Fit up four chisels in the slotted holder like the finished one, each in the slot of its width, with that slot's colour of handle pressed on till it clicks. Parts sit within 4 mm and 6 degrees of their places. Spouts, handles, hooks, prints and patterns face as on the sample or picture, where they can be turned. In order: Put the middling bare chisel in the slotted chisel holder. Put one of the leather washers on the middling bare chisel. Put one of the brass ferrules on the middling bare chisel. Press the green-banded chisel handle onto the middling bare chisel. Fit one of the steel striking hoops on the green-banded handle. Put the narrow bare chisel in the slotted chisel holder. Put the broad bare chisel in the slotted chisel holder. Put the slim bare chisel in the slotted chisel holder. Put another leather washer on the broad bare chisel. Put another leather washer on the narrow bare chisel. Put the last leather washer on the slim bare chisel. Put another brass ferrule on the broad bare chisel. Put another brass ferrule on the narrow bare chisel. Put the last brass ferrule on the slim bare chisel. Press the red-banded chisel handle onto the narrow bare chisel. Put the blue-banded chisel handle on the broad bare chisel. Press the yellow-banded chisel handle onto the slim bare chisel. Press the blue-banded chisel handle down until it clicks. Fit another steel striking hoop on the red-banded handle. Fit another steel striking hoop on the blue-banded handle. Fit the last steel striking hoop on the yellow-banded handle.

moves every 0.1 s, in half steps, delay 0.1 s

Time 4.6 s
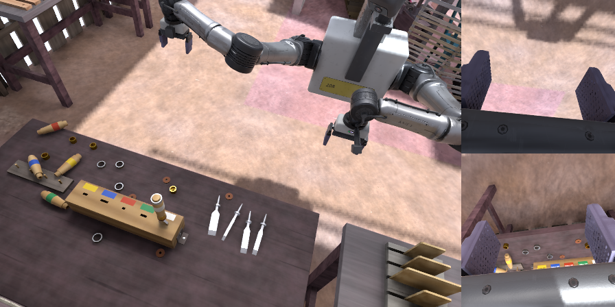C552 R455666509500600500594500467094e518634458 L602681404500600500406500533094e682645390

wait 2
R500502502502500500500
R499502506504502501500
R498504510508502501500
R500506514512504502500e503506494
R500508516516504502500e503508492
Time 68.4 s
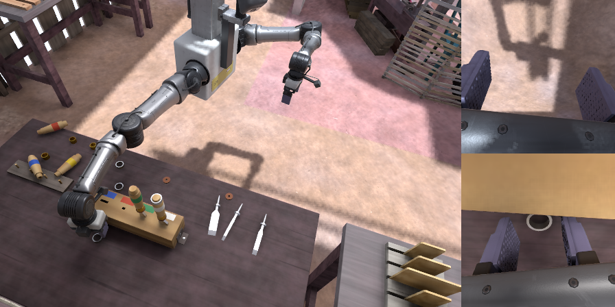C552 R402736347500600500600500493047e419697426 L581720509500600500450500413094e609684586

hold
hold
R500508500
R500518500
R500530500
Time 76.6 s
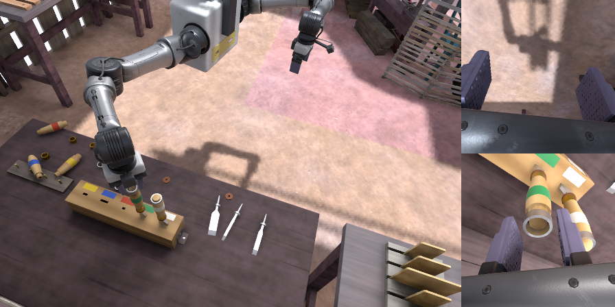C552 R440679357500600500590500544040e412644432 L581678509500600500450500413094e609642585

hold
R500502500500500500486
hold
hold
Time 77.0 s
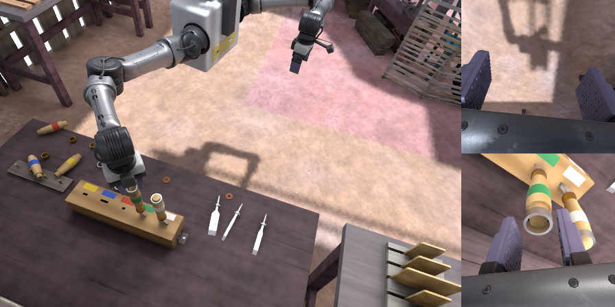C552 R440679357500600500590500544034e412644432 L581678509500600500450500413094e609642585

hold
hold
R500506500
R500514500
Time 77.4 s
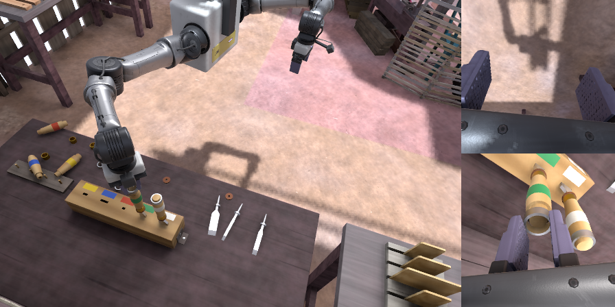C552 R440679357500600500590500544026e412644432 L581678509500600500450500413094e609642585

R500520502
R499524506
R501532508
R501540508
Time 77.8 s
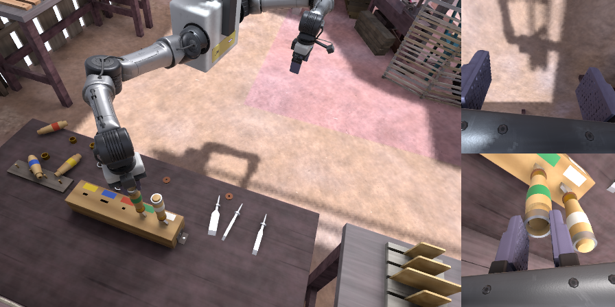C552 R439680357501600499590500543026e410643434 L581678508500600500450500413094e609642585

R502548510
R502554512
R502562512
R502560512
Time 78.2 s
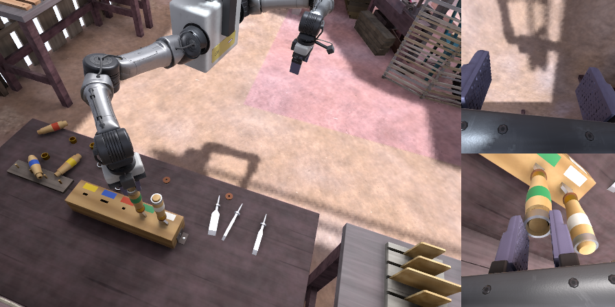C552 R439682357501600499590500543026e409643434 L581678508500600500450500413094e609642585

R502550512
hold
hold
hold
hold
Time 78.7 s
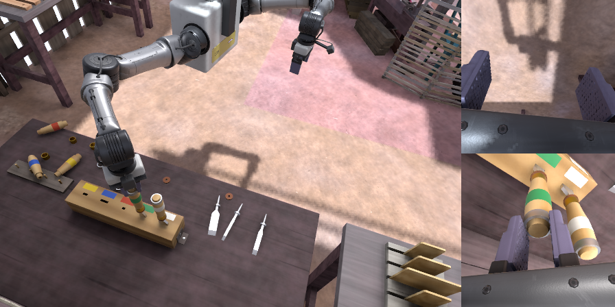C552 R439683357501600498590500543026e409643435 L581678508500600499450500413094e609642585

R502532510504500503500
R503516509502500502503
R505494505500502502500
R510474504498504500500
R529480509492512499500
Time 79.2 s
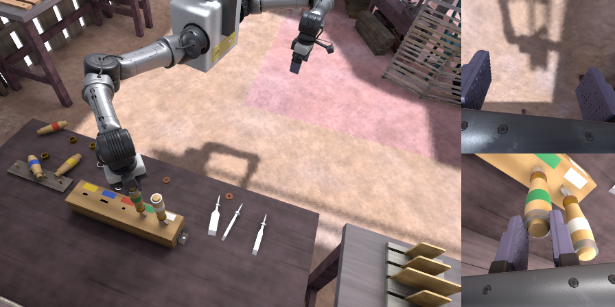C552 R440682358500600498590501543029e409643434 L581678509500600500450500413094e609642585

R550500518486520500500
R578532532480530501500
R597550541476536500500
R607558543476538500500
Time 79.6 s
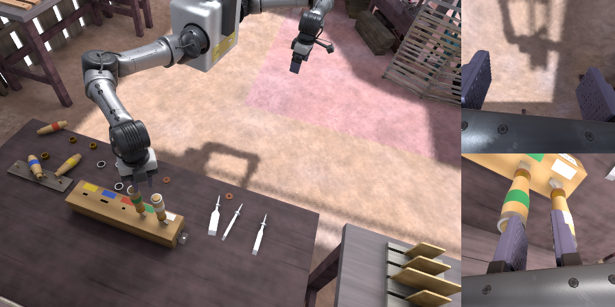C552 R452683362499599486596505527029e407640437 L581678509500600500450500413094e609642585

R610560537476538498500
R608564533476538498500
R607568529476536498500
R605570525478534501500
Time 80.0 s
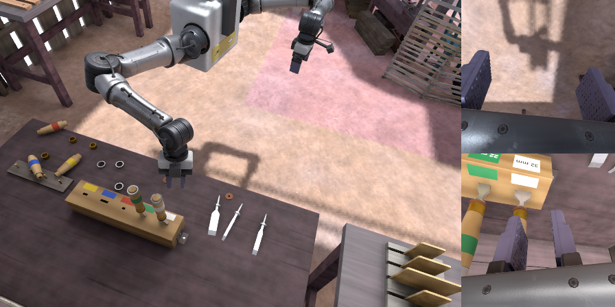C552 R474696370493595470600507500029e413646431 L581678509500600500450500413094e609642585

R604572518478532499500
R602576510480532499500
R601580504480530499500
R599582499482528501500
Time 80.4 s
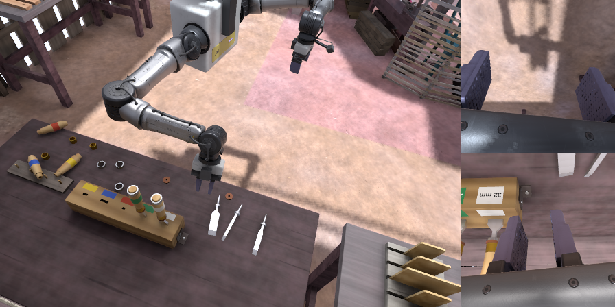C552 R495711373485590459597505476029e428673422 L581678509500600500450500413094e609642585

R598584497482526501500e611620487
R590578494484522500500
R578568492486518500500
R556552493490514500500
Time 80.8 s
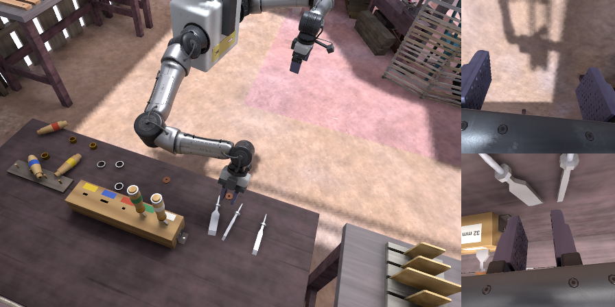C552 R514727372477585452591501459029e449694420 L581678509500600500450500413094e609642585

R533534495494508501500
R513514496 L500500500
hold
R500500498500500500500
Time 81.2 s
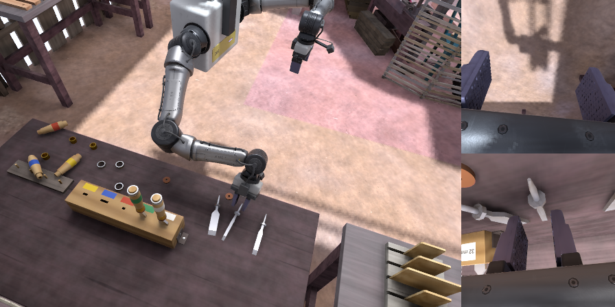C552 R520733372474583450589500454029e455698421 L581678509500600500450500413094e609642585

hold
hold
R497510495
R492520489
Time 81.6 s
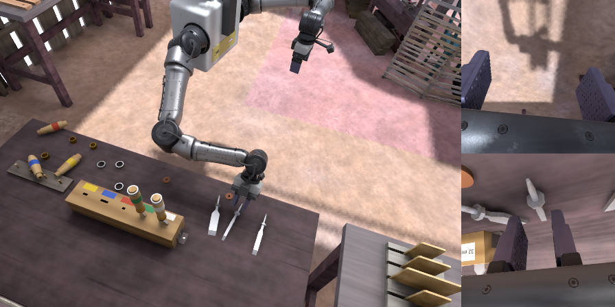C552 R521733371474583450589500454029e455698421 L581678509500600500450500413094e609642586

R489530482
R489532480
R491532482
R494524485
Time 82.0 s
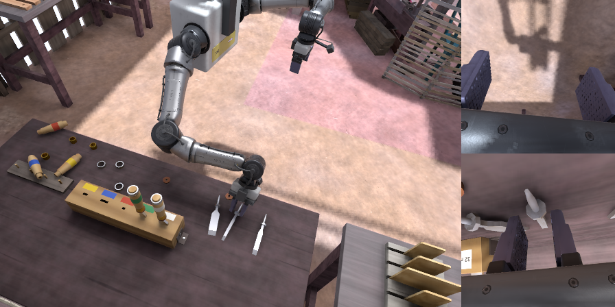C552 R518739368474583450589500454029e455700422 L581678509500600500450500413094e609642586

R495514491
hold
hold
R500500500500502498497
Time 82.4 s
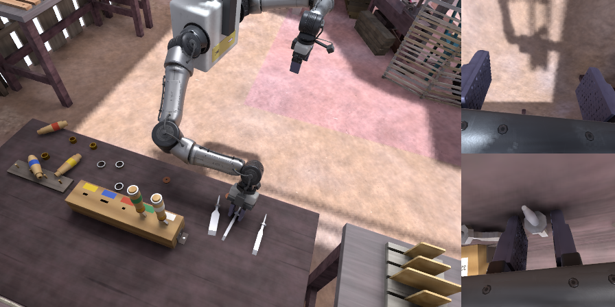C552 R518741366474583450589500454029e455700422 L581678509500600500450500413094e609642585

R500500500500502498496
R500500500500500500500
hold
hold
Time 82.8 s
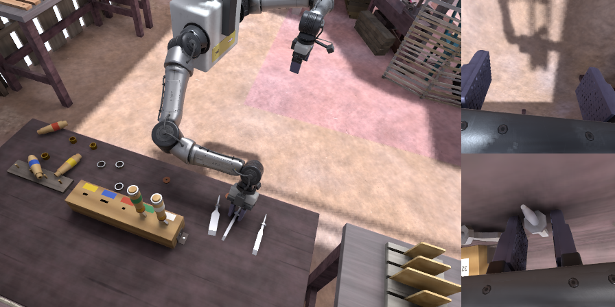C552 R518741366474583450589500454025e455700422 L581678509500600500450500413094e609642585

R500500500500500500497
hold
R500500500500500500497
hold
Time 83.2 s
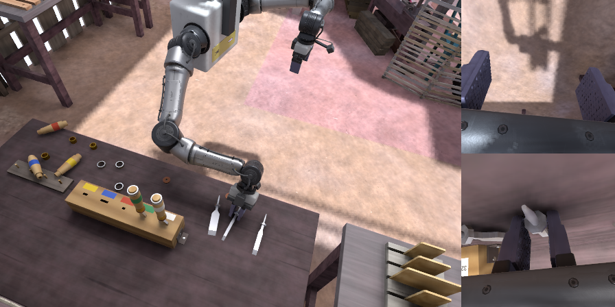C552 R518741366474583450589500454020e455700422 L581678509500600500450500413094e609642585

hold
hold
hold
R500500500500500500496
R500500500500500500509
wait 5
R500494498495500503500
R499486496489500504500
R499478496485500508509
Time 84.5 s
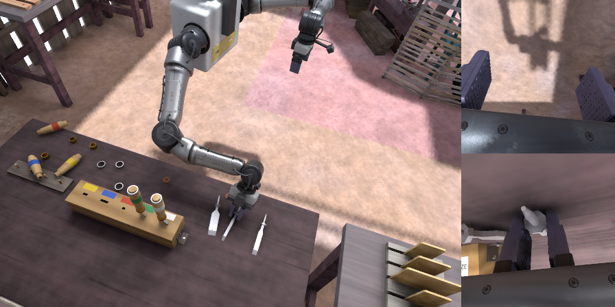C552 R518740366473581448589500454020e455700422 L581678509500600500450500413094e609642585

R497474495480500509509
R497472495478500511500
R497472493478500511500
R499472494480500511500
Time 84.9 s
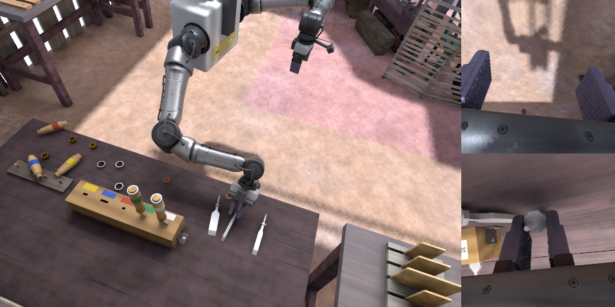C552 R517735365468570437589499454020e455699422 L581678509500600500450500413094e609642585

R497474493480500511500
R499476496482500509500
R498482498487500508500
R500490498491500505500
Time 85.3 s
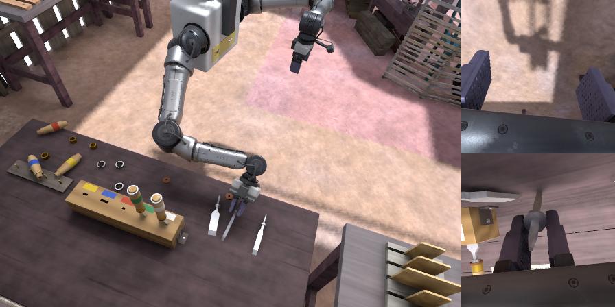C552 R517730364463560429589500454020e456699421 L581678509500600500450500413094e609642585

hold
hold
hold
R496496497507500497490
R495490491513500492500
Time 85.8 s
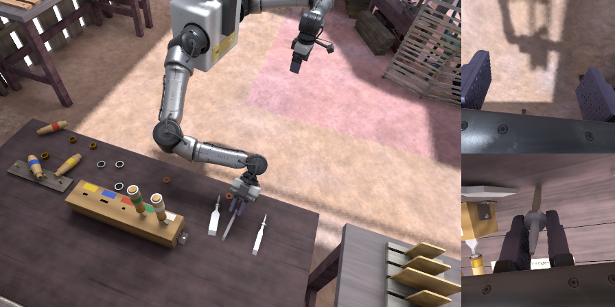C552 R517730364463560429589500454020e456698421 L581678509500600500450500413094e609642585

R491480482524500488500
R489474478533500483500e489472490
R487470478535500481500e489470490
R489470480533500481500e495474491
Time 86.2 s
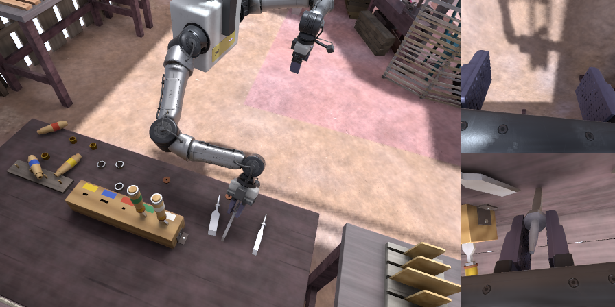C552 R514725360471577443589500454019e454694420 L581678509500600500450500413094e609642586

R492466487524500488500
R491456495515500492500
R478446509511498496500
R460436522511498496500
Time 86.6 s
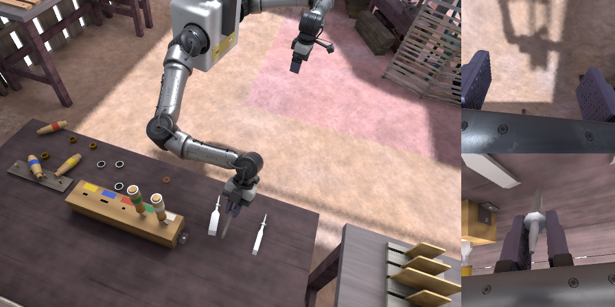C552 R512716359477586454589500454019e452689419 L581678509500600500450500413094e609642586

R434422534515498494500
R416410544519498493500
R404402546522496491500
R400404545522496491500
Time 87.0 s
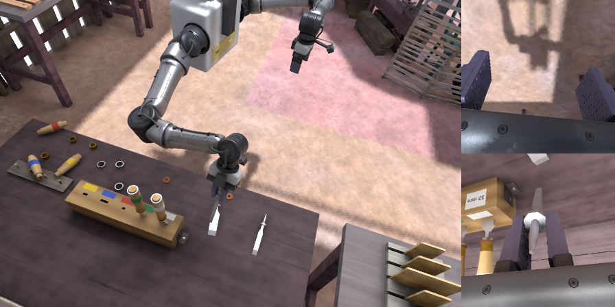C552 R497699367482592464590500456019e434676420 L581678509500600500450500413094e609642585

R399410539524496492500
R400418533524496492500e405368550
R397430522524496490500e418382558
R395442514524498490500e430408560
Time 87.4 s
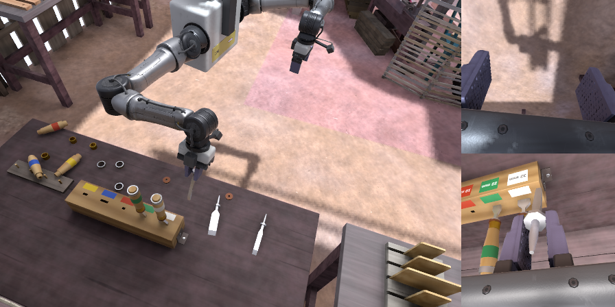C552 R476682374489597479592501460019e415651429 L581678509500600500450500413094e609642586

R394456504524496490500e445436552
R396464494522496491500e457462542
R395478484522496491500
R394488477524496492500
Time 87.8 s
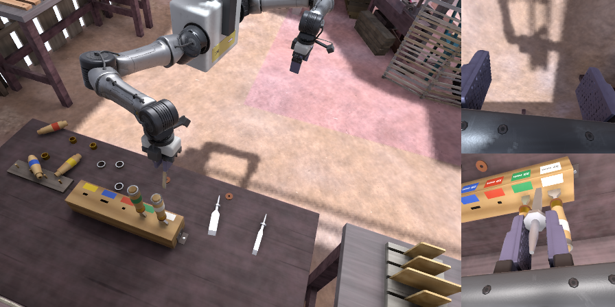C552 R455675373497600495593501462019e405641438 L581678509500600500450500413094e609642586

R393498469524496492500
R393508461522496491500
R397524458520496491500
R405540459519496493500
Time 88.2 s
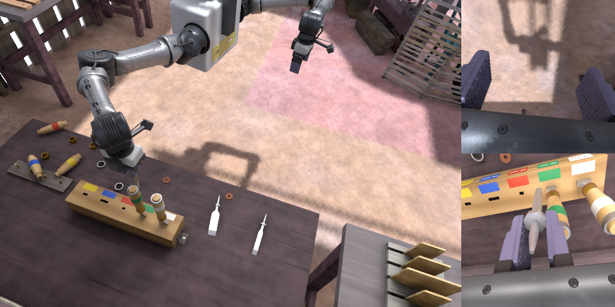C552 R433676366504599511594499465019e405643438 L581678509500600500450500413094e609642586

R428558467515498496500
R449572476510498498500
R474576486
R491570495
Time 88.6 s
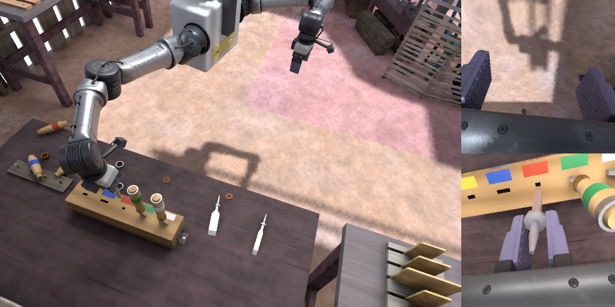C552 R421690361507598519594499467019e409649433 L581678509500600500450500413094e609642586

R500556498
R500540500
R500520500
hold
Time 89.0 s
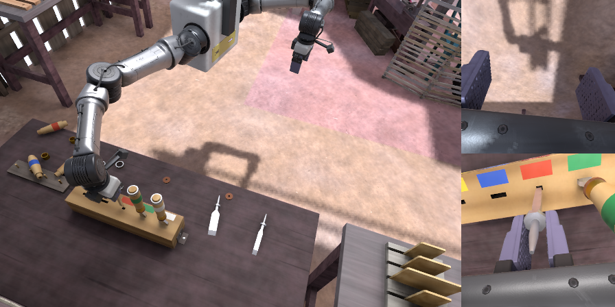C552 R421698360507598519594500467019e409651433 L581678509500600500450500413094e609642585

hold
R500506498502500500500
R501510496
R501514496
R500510500
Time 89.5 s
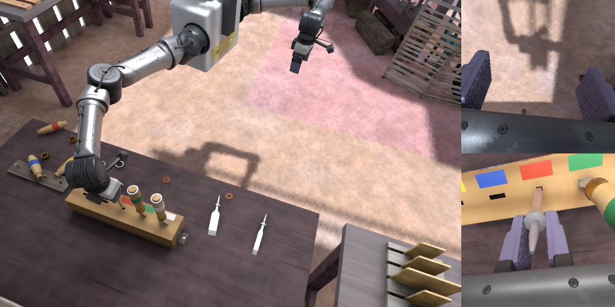C552 R421700360507598519594500467019e410652432 L581678509500600500450500413094e609642585

R500506500
hold
hold
R500500500
R500502500
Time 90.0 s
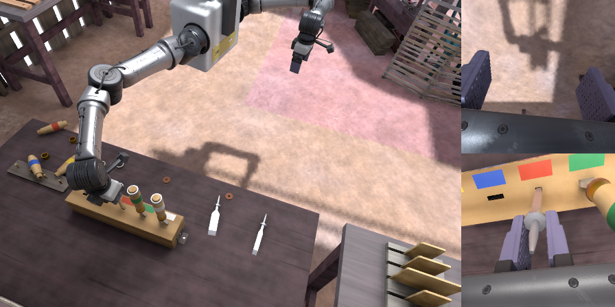C552 R421701360507598519594500467019e410652432 L581678509500600500450500413094e609642585

R500510502
R502522502
R500534502
R500540502
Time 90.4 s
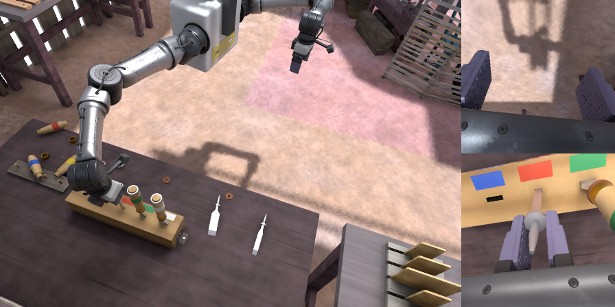C552 R421704360507598519594500467019e409652432 L581678509500600500450500413094e609642585

R500542500
R500542500
R500538500
R500532500500500500515
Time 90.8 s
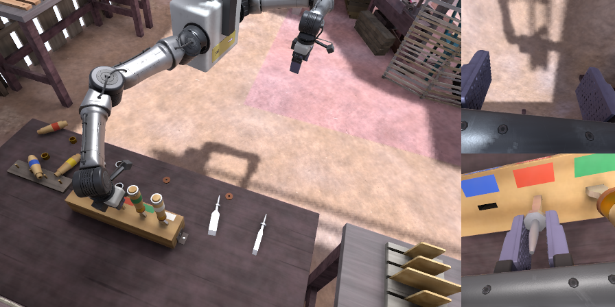C552 R421713360507598519594500467019e410654432 L581678509500600500450500413094e609642585

R500518500
hold
hold
hold
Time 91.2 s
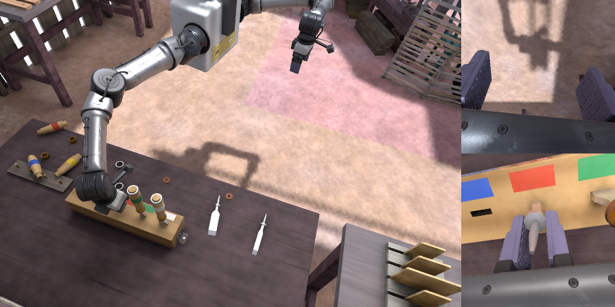C552 R421716360507598520594500467022e410655431 L581678509500600500450500413094e609642585

hold
hold
hold
R496494489500500500495
R495486481
